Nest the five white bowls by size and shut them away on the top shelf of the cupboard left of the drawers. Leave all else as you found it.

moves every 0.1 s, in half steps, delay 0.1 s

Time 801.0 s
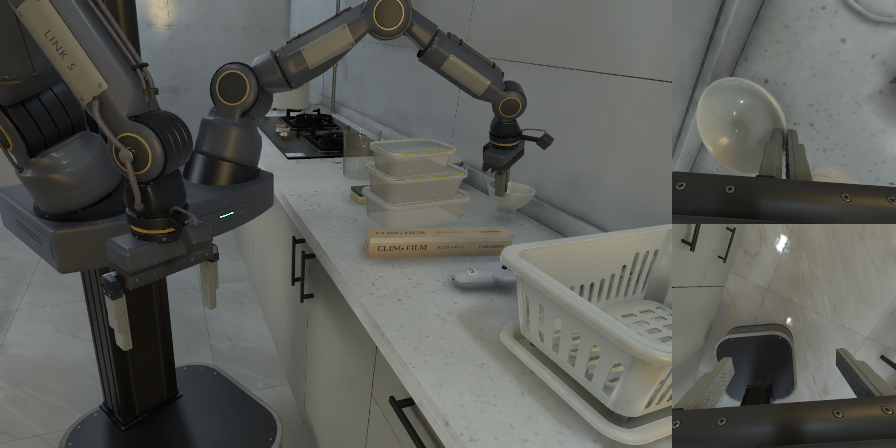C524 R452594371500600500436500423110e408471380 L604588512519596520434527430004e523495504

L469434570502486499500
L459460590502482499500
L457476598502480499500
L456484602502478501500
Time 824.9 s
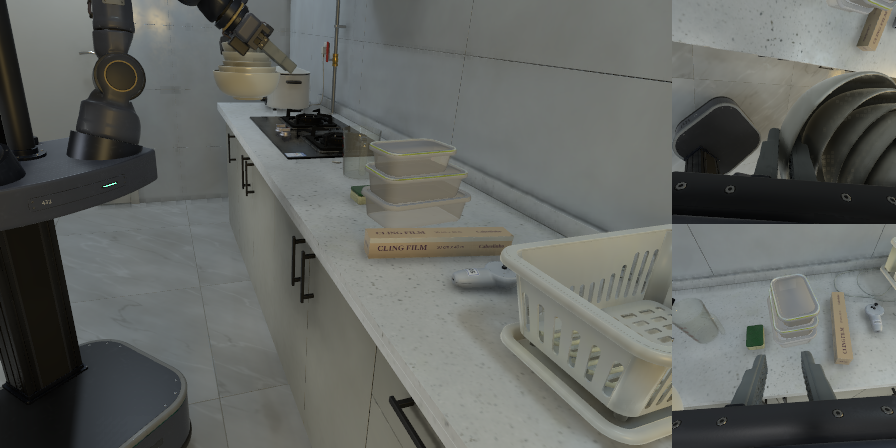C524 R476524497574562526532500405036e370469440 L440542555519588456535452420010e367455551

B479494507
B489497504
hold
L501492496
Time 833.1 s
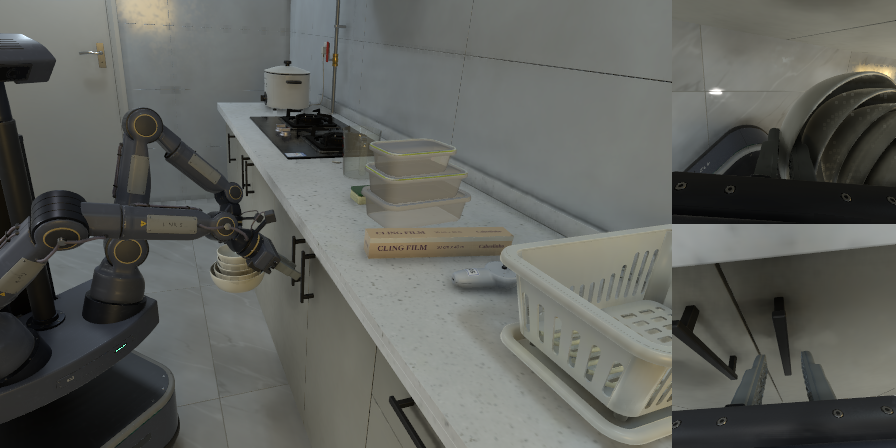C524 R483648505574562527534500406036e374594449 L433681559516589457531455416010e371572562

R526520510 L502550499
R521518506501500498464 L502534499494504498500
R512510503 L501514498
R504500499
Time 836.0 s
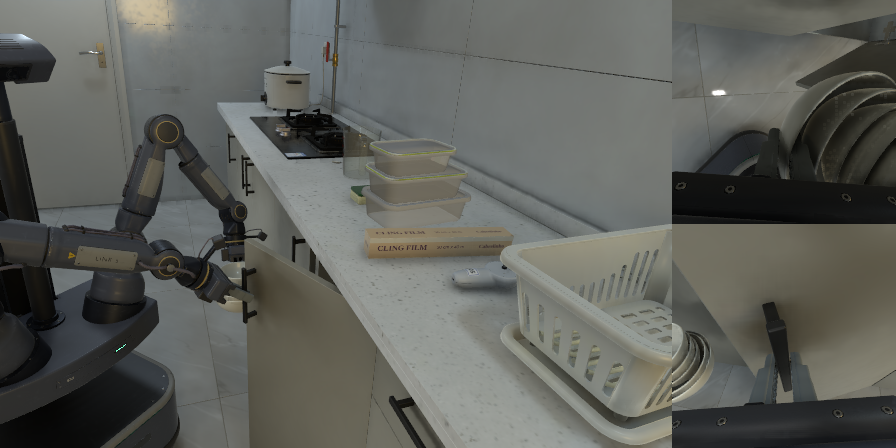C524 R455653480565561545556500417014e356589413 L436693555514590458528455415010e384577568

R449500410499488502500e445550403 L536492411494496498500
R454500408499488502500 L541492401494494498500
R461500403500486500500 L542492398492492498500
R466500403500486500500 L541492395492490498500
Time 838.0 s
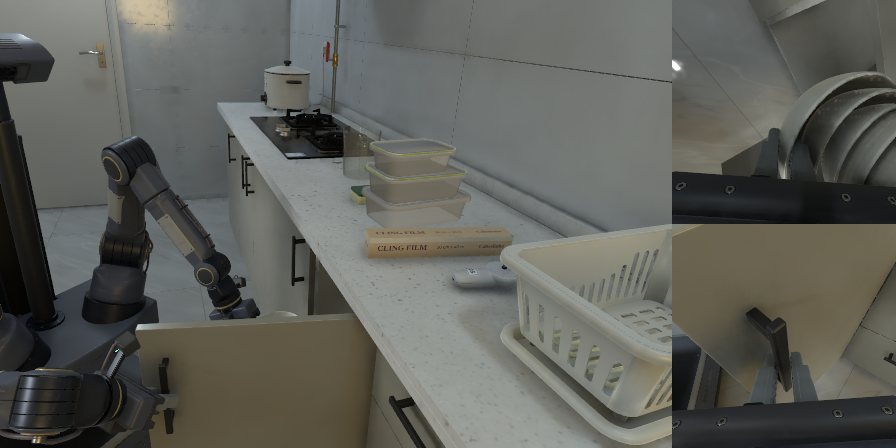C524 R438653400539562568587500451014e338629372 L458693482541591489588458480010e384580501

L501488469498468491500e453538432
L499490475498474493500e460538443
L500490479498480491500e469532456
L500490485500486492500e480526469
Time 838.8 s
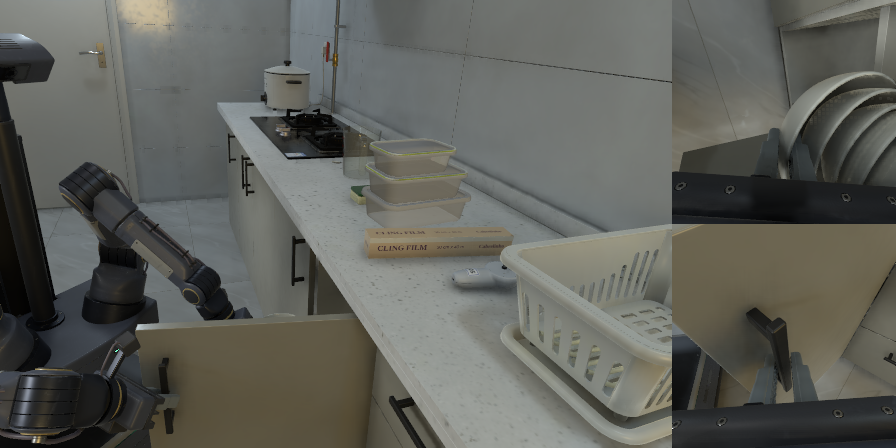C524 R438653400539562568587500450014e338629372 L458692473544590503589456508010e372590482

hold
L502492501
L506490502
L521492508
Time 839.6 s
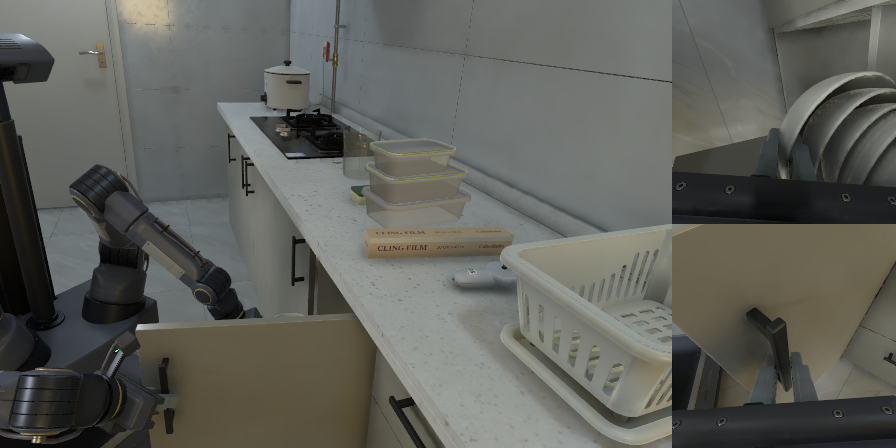C524 R438653400539562568587500450014e338629372 L466693475544590503589456508010e379591483

L592496527
L587496523500500492500
L583496522
L579496521
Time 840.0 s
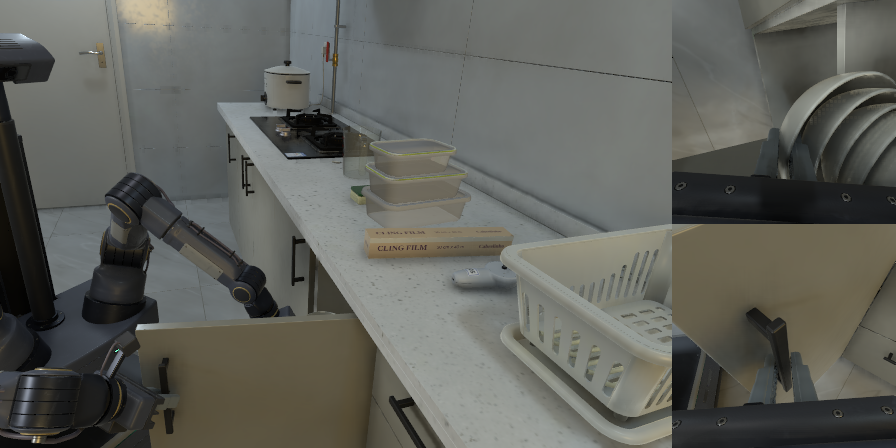C524 R438653400539562568587500450014e338629372 L485695481544590504589456508010e396596486

L579494521
L579494521
L575494520
L572494519
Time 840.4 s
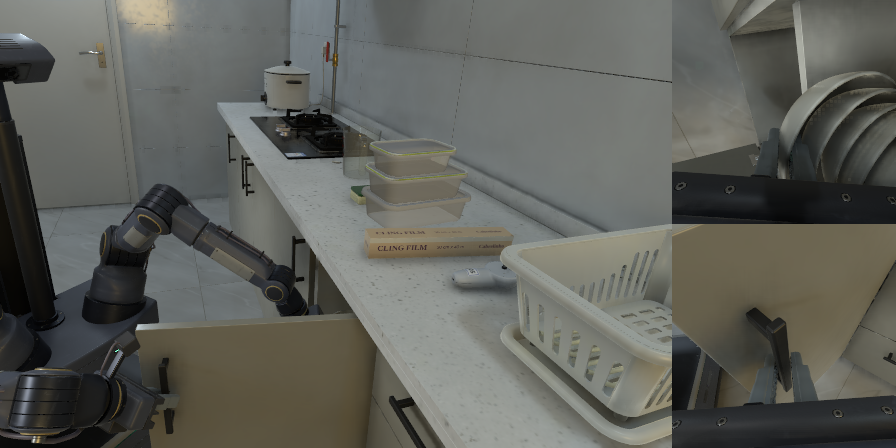C524 R438653400539562568587500450014e338629372 L502696485544590504589456507010e409603489

L566494517
L552496515
L540498512
L533498509
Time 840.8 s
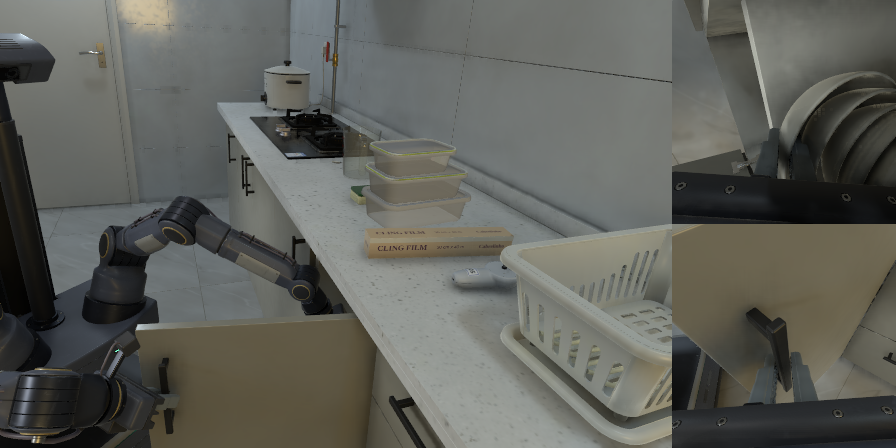C524 R438653400539562568587500450014e338629372 L516697489544590504589456507010e419611494

L525502507
L515504504
L508512502500500500510
L504508501500500500505
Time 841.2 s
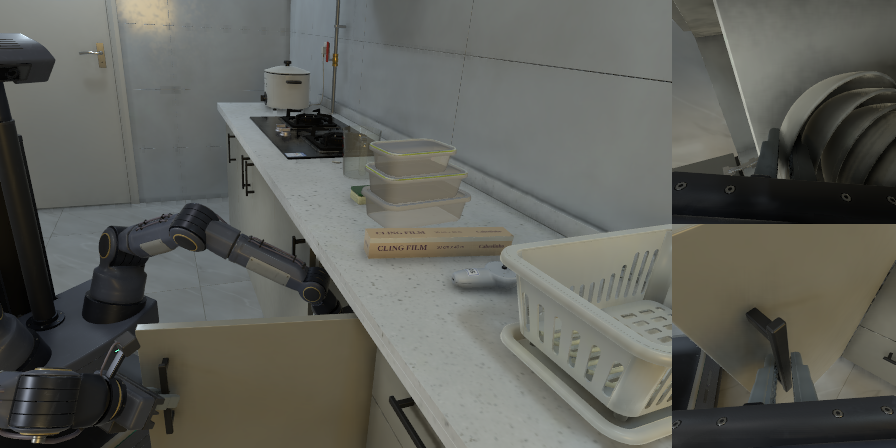C524 R438653400539562568587500450014e338629372 L521699491544590504589456508010e423615495

hold
hold
hold
hold
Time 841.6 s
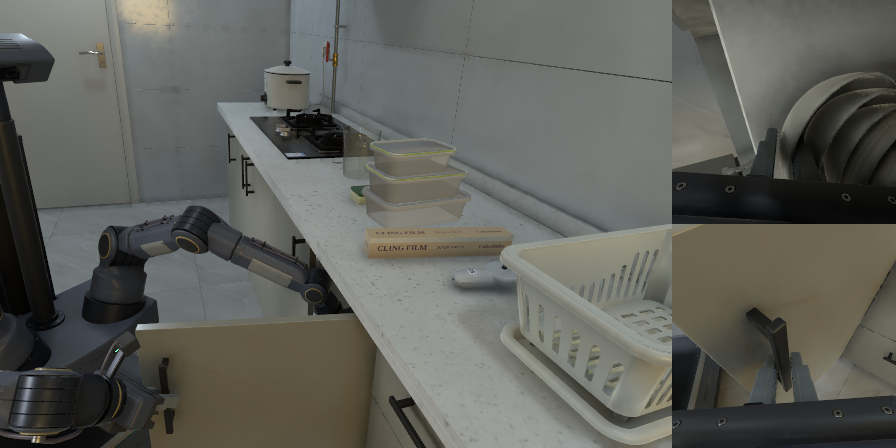C524 R438653400539562568587500450014e338629372 L522700491544590504589456507015e424617496

hold
L487492501501498496500
L479478500502498492500
L477464500501500488500
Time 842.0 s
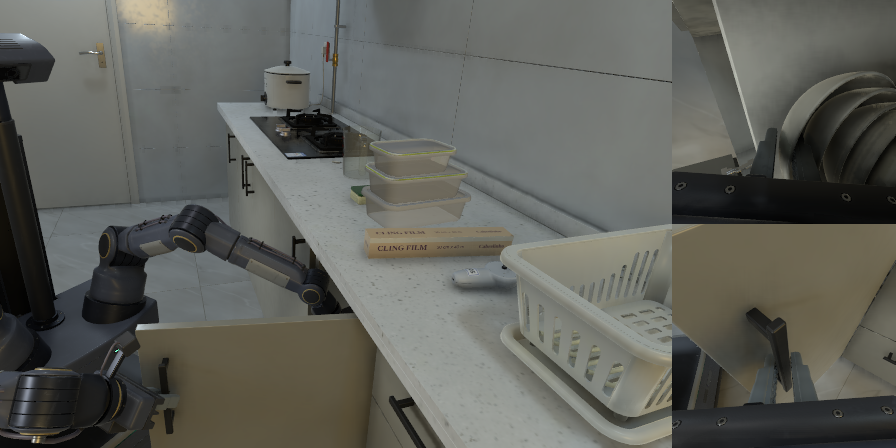C524 R438653400539562568587500450014e338629372 L521699491546589505588454508015e423616495

L479462500501500484500
L477462500501500482500
L468464497501500482500
L443476490501500488500
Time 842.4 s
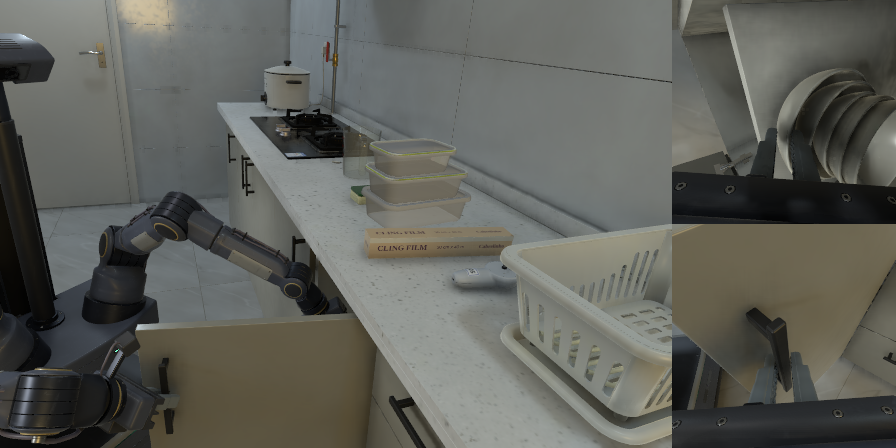C524 R438653400539562568587500450014e338629372 L516691490557582505582443507015e414607491

L418488482
L409496478501498498500
L407498477
L422500482500500500500
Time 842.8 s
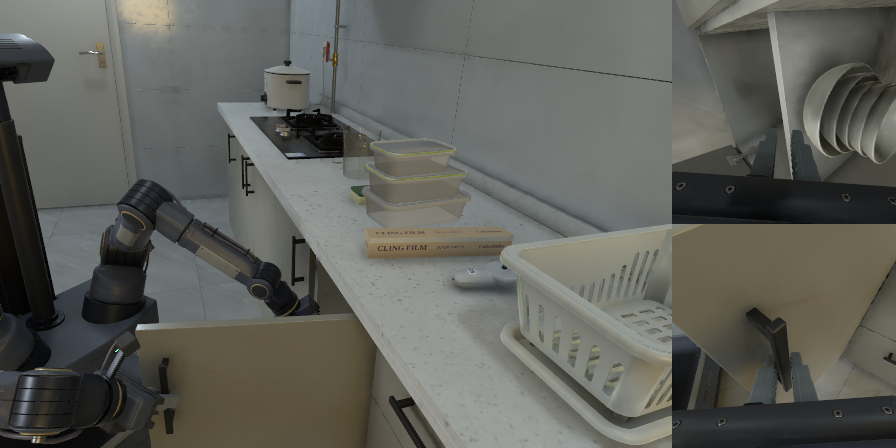C524 R438653400539562568587500450014e338629372 L499689486560580506579439507015e400599486

L439500487
L466500494
hold
hold
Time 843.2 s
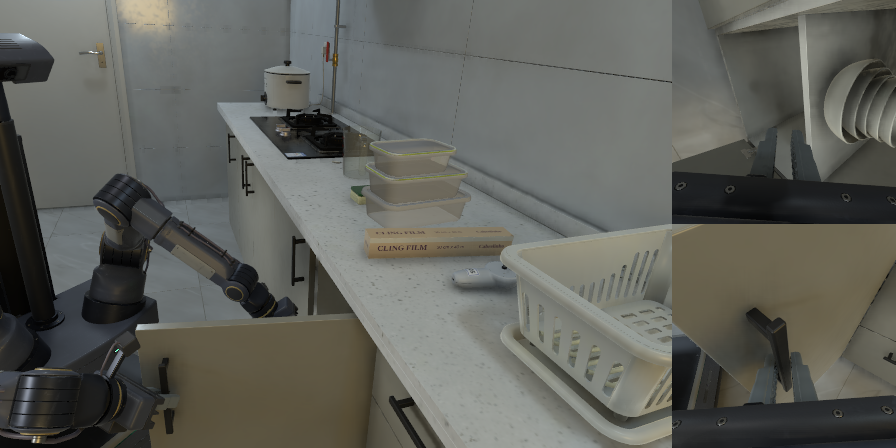C524 R438653400539562568587500450014e338629372 L488689483560579506579439507015e389595483

hold
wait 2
L501500502
L501500504
hold
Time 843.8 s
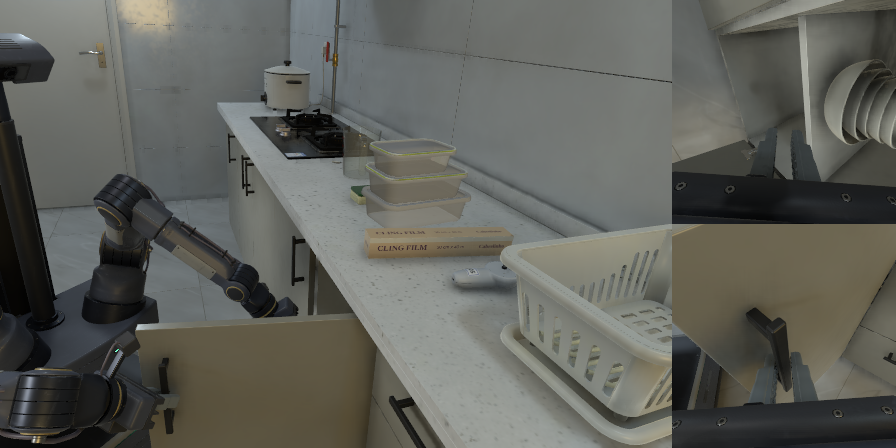C524 R438653400539562568587500450014e338629372 L488689484560580506579440507015e390596483

hold
hold
R500500523500504500500 L489498518501506504500
R495500546500508500500 L477496537504514509500
R491500574500512500500 L462492558507522512500
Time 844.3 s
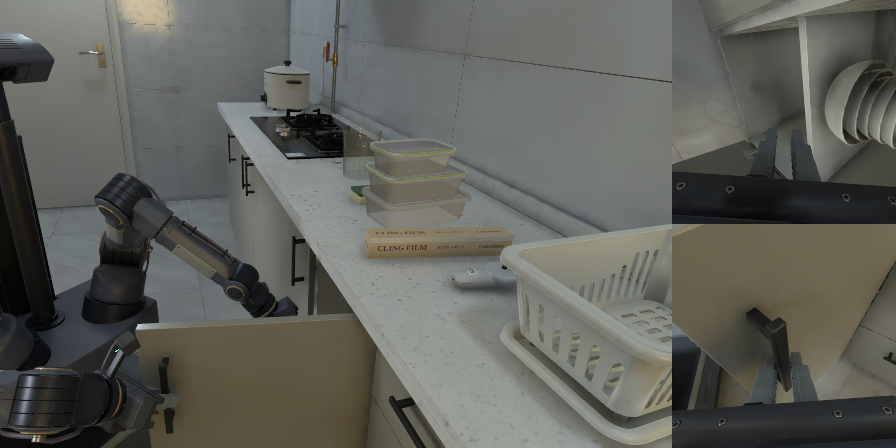C524 R437653401540562568586500449014e337628372 L487689485559580505580441505015e390594485

R492500591500514500500 L453492570510526515500
R497500603500514500500e484474506 L449492577511528518500
R502500607500514500500 L448492581511530518500
R509500607500516500500 L447492583511530518500
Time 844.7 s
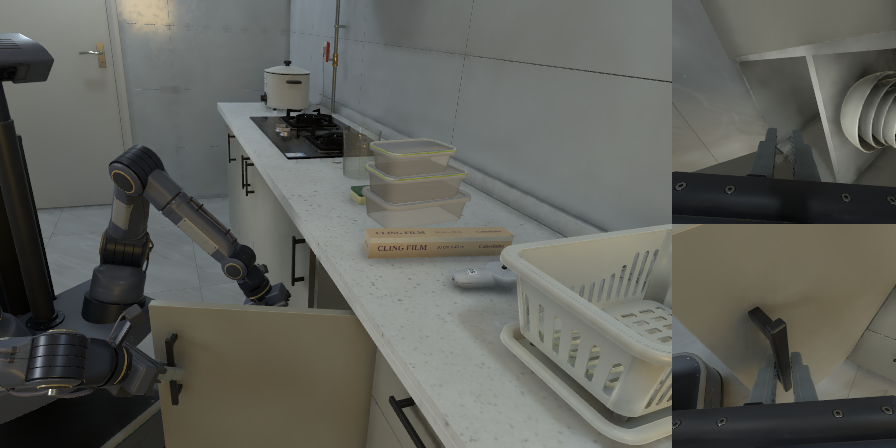C524 R435653419547562563580500440015e330622372 L478687499551586501585450486015e392582502

R515500606500516500500 L445492582513530518500
R522500604500516500500 L447490583514530517500
R529500602500516500500 L448490581515530515500
R535500602500516500500 L446490584516530515500
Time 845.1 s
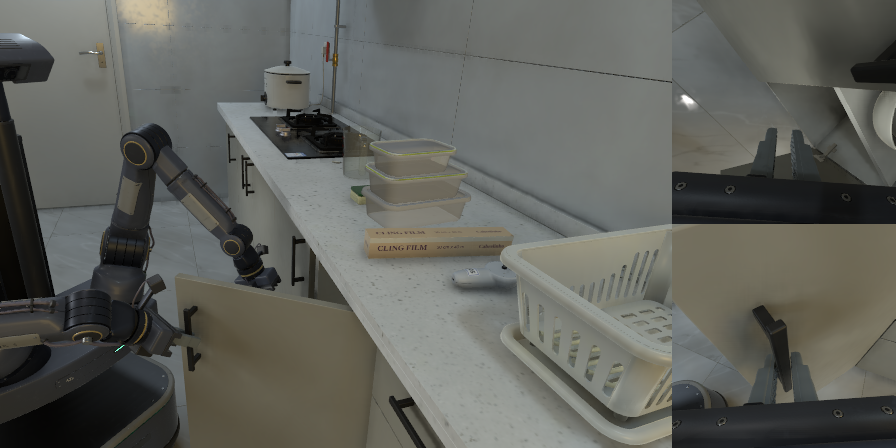C524 R437653442554562557572500431014e334611379 L466685516539592498585463462015e389574522

R541502597500516500500 L448492581516530515500
R548502595500518500500 L447490583516530515500
R553502592500518500500 L450490579517528513500
R559502586500516500500 L458492565514522510500
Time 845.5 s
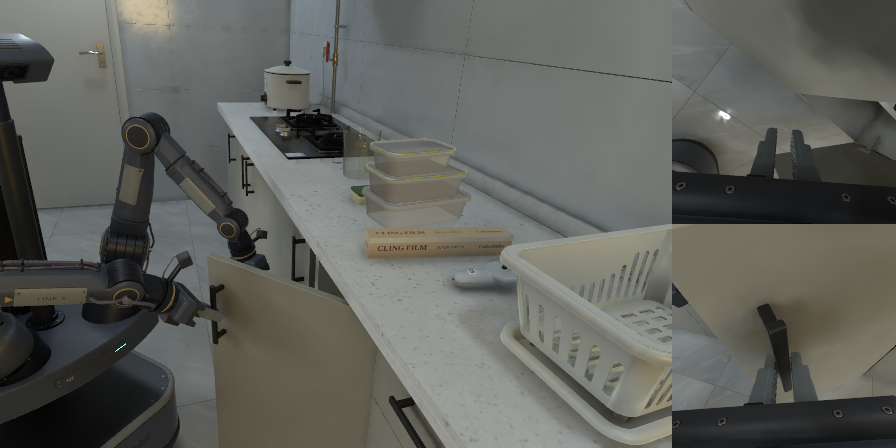C524 R445653465561561550563500423014e346597395 L454683534529596501577477440015e383571539

R564502583500516500500 L469494551510516507500
R569502578500518500500e561480605 L483494529507508504500
R574502575499518502500e561492607
R573502565499516502500e555504597 L500498500502500501500
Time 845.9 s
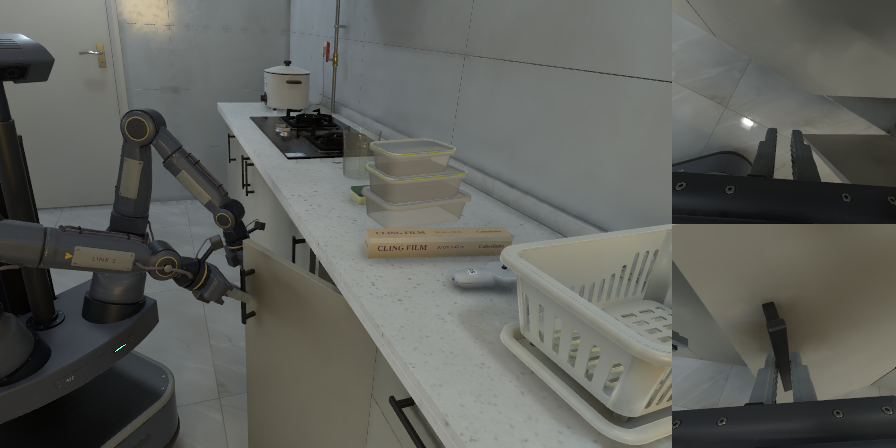C524 R458653484567561542553500415013e359589418 L447682545524597505569486429015e378570549

R573502558499516502500e554514588
R565502548500514500500
R560502538500512500500
R552502530500510500500
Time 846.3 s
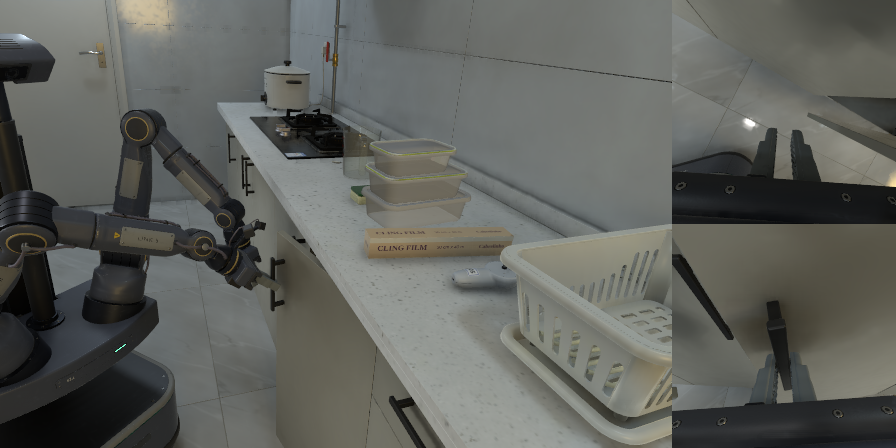C524 R473653498571561535544500410013e369591437 L447682545524597506569487429015e378570548

R547502526500510500500
R538502519500510500500
R531502515500508500500
R526502512500506500500
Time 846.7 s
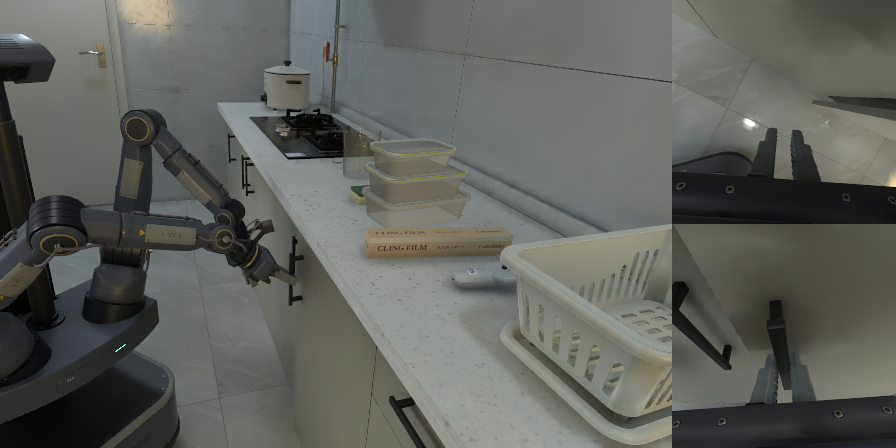C524 R483653504573561530538500408012e376596446 L447682545524597506569487429015e378570548

R523502509
R519502507499504502500
R517502505499504502500
R513502504
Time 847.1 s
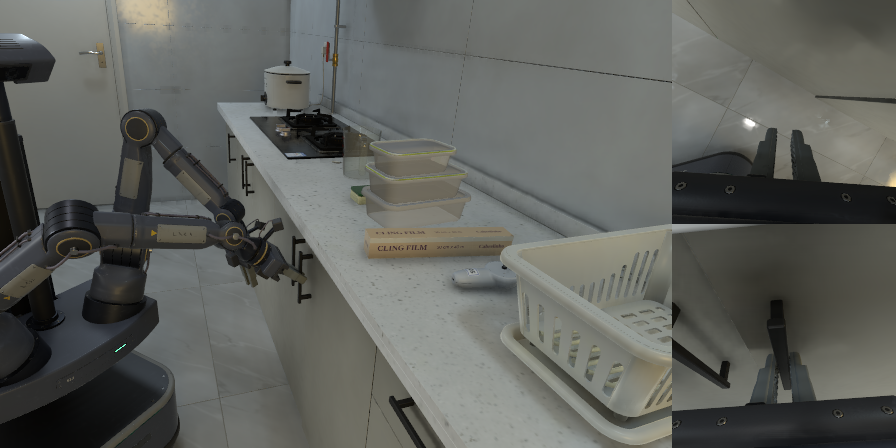C524 R488653507574561528535500406012e379599451 L447682545524597506569487429015e378570548

R512502503500502500524
R512502503
R513502504
hold
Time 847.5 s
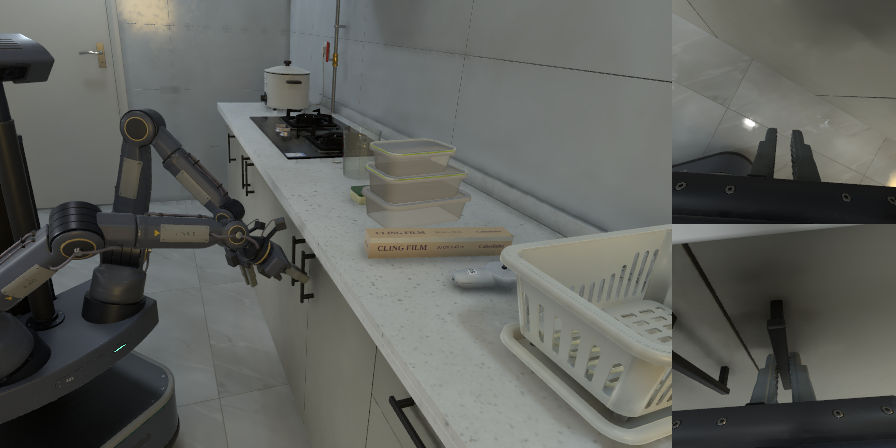C524 R489653507574561527534500406012e380601452 L447682545524597506569487429015e378570548

hold
hold
hold
hold
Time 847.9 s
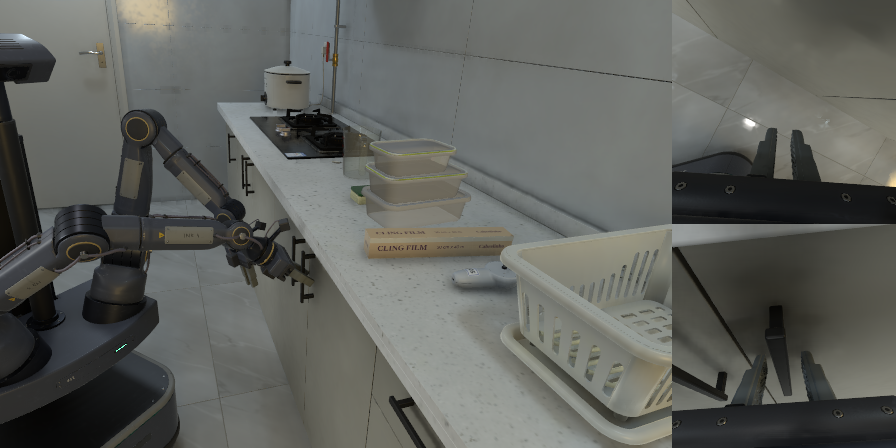C524 R491654508574561527534500406036e381602453 L448682545524597506569487429015e378570548

hold
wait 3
L496496499
hold
L496498499
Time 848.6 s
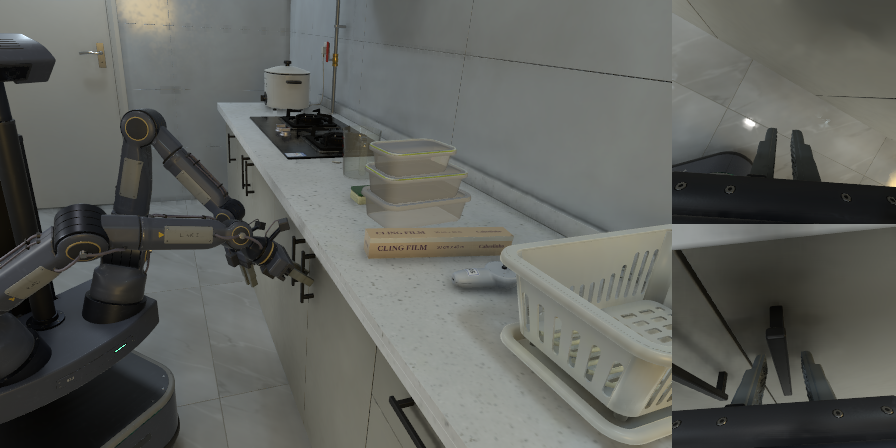C524 R491653508574561526534500406036e381602453 L447682545524597506569487429015e378570549

hold
hold
R481484493
R462470487
R443452481
